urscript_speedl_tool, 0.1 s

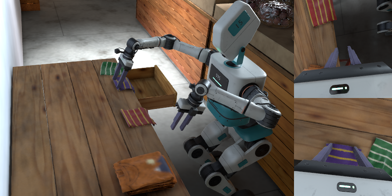R -128 1041 1828, -35 93 -13, -33 0 94, 88. L 203 982 1313, -32 94 11, 91 28 30, 40. Base. Camera 1864, 3 53 85, 100 -6 0

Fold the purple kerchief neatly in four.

speedl(in_tool([0.000, 0.000, 0.000, 0.00, 0.00, 0.00]), a=5) # right
rq_move(79) # right
speedl(in_tool([0.000, 0.000, 0.000, 0.00, 0.00, 0.00]), a=5) # left
rq_move(175) # left
set_base([0.000, 0.000, 0.00])
